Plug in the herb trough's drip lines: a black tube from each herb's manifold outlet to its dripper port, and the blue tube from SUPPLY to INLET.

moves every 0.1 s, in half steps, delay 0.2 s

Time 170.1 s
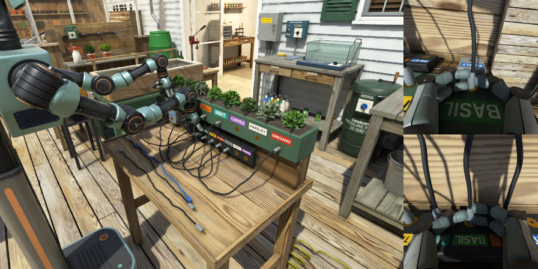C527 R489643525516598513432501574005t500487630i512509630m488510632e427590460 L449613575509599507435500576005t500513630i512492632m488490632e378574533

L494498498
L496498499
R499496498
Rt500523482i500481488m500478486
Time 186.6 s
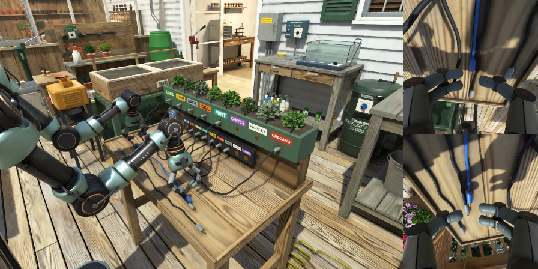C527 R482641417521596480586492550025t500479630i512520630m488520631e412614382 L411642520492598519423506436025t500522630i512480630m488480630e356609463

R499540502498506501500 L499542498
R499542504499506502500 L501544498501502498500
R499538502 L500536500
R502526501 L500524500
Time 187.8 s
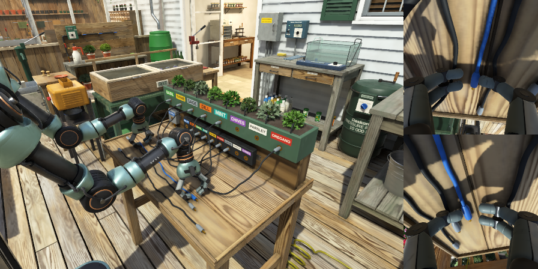C527 R488653420518596478589494546025t500479630i512520630m488520631e417611383 L416654524492598519422506437025t500522630i512480630m488480630e357608466

R495508496 L497506497
hold
hold
Li500500501
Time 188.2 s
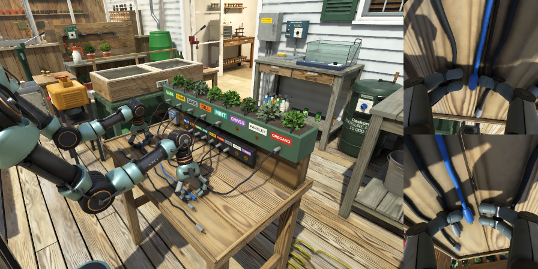C527 R487655420518596478589494546024t500479629i512520630m488520631e417612382 L415655523493598519422506437024t500521629i512480630m488480630e356608465

R498502499500498500500
R494498498500486500500i500499501
R492494500500474500500
R490492499501472498500t500499500
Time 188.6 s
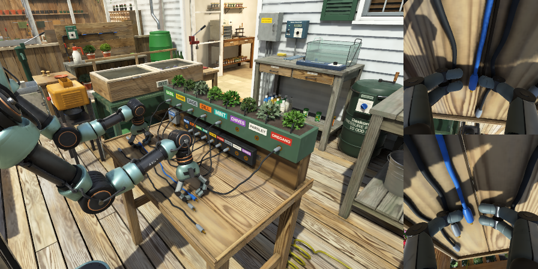C527 R487655420518596479587494549024t500479629i512520630m488520631e416612382 L415655523493598519422506437025t500521630i512480631m488480630e356608465

R492492500501478498500
R494500498500488500500
R498510499
hold
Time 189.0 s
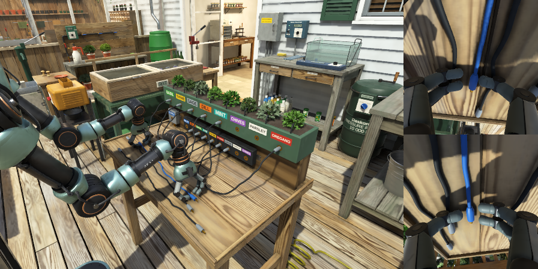C527 R486654420522596482578494562024t500479629i512520631m488520631e413614381 L415655523493598519422506437025t500521630i512480631m488480630e356608465

Ri500501500 Lt500499500
Rt500501500 Li500501500
hold
hold
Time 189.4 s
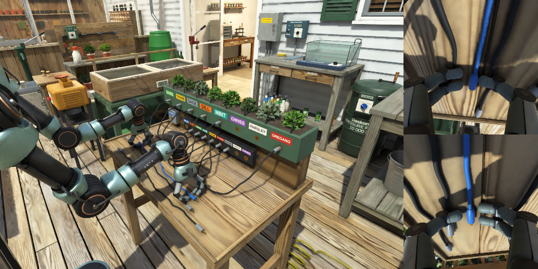C527 R486655420522596482578494562024t500478629i512519630m488520631e413614381 L415655523493598519422506437024t500521629i512480631m488480630e356608465

hold
Rt500505500i500496500m500495500 Lt500495500i500505500m500505500
hold
Ri500495500m500495500 Li500505500m500505500
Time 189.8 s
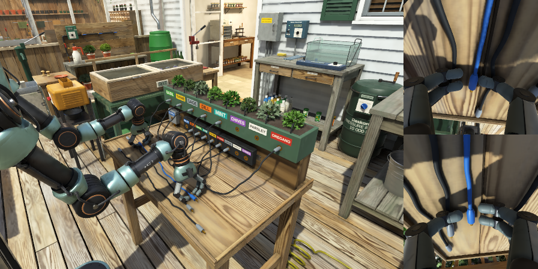C527 R486655420521596482578494562024t500479629i512520630m488520631e413614381 L415655523493598519422506437024t500521629i512480631m488480630e356608465

Rt500504500i500496500m500495500 Lt500497500i500505500m500505500
Ri500496500m500495500 Lt500497500i500505500m500505500
R500502500t500503500i500496501m500495500 Lt500497500i500505500m500505500
Rt500504500i500496501m500495500 Lt500496500i500506500m500505500
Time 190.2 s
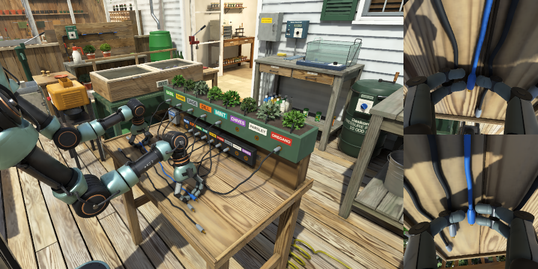C527 R486655420521596482578494562014t500483629i512514630m488514631e413614381 L415655523493598519422507437015t500517630i512483631m488486630e356608465

Rt500504500i500496501m500501500 Lt500501500m500499500
Rt500499500i500495500m500501500 Li500506499
Ri500498500 Li500506499m500499499
Rt500508495i500494497m500492496 Lt500499499i500501499m500501499
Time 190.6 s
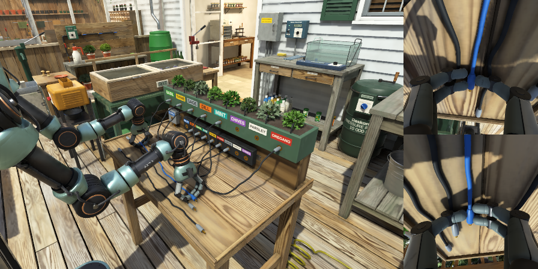C527 R486655420522596482578494562008t500486630i512511630m488511631e413614381 L415655523493598519422507437011t500516630i512487631m488488631e356608465

Rt500518488i500488492m500485491 Lt500495498i500503498m500504499
Rt500524482i500482488m500480487 Li500503498m500504499
Rm500479487 Lt500497499i500502499m500503499
Rt500523482 Lt500498499i500502499
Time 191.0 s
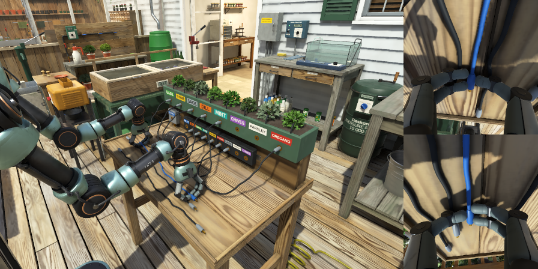C527 R486655420522596482578494562006t500486629i512508630m488511630e413614381 L415655523493598519422507437009t500515629i512489630m488489630e356608465

Rt500524482i500482488 Lt500497498i500503499m500503498
Rm500478486 Lm500504498
Lt500496498i500504499
Rt500524481i500481487m500477486 Lm500505498
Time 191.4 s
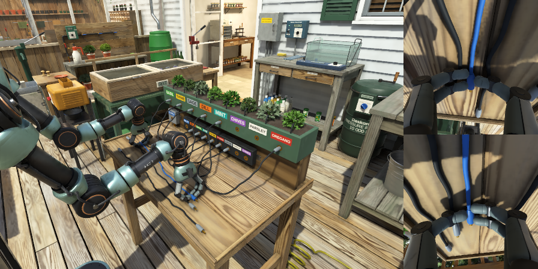C527 R486655420522596482578494562006t500487629i512508630m488511631e413614381 L415655523493598519422507437008t500514628i512489630m488489630e356608465

Lt500495498
R498496499 L497498497i500505498m500506497
R496484501 L497486495t500494497
R493466504t500524481 L500468494t500493497i500506498m500507497
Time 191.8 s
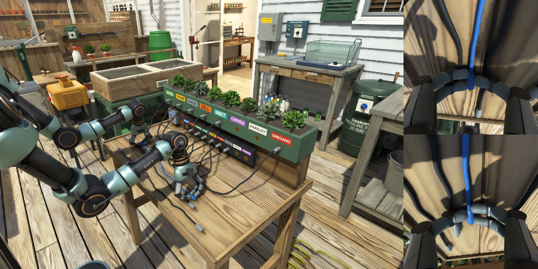C527 R486655420522596482578494562005t500487630i512508630m488511631e413614381 L415655523493598519422507437007t500513629i512489630m488488631e356608465

R486444511t500521484i500484489m500480488 L503444489t500493496i500506497m500508496
R484444510t500519486i500485490m500481489 L504442487t500492496i500507497
R490466505t500520485 L501466490t500491495m500509496
Rt500522483i500483488m500479487 Li500508496
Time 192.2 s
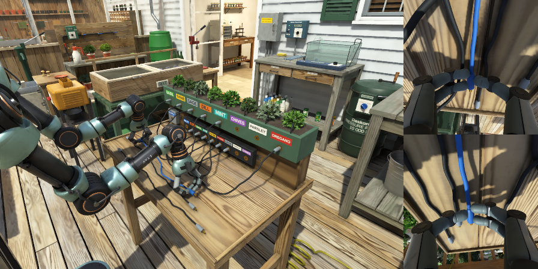C527 R484646422522596482578494562005t500487630i512508631m488511631e412613384 L416646521493598519422506437007t500513629i512490630m488489631e358608464

Rt500524480i500481486m500477485
Rt500525479i500480485m500476484 Lt500489493i500509495m500510494
hold
Lt500488493i500510495m500511494
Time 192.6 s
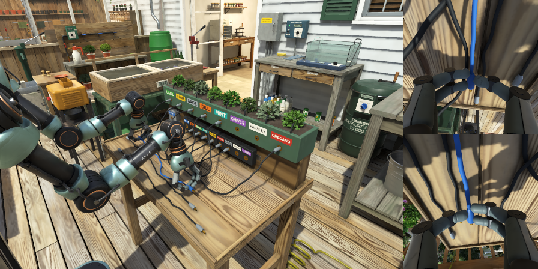C527 R484645422522596482578494562005t500487630i512508631m488511632e412613384 L416645521492598519422506437007t500513629i512490631m488489631e358607464

hold
hold
Lt500486492i500511494m500513493
hold
Lt500485490i500512492m500514492
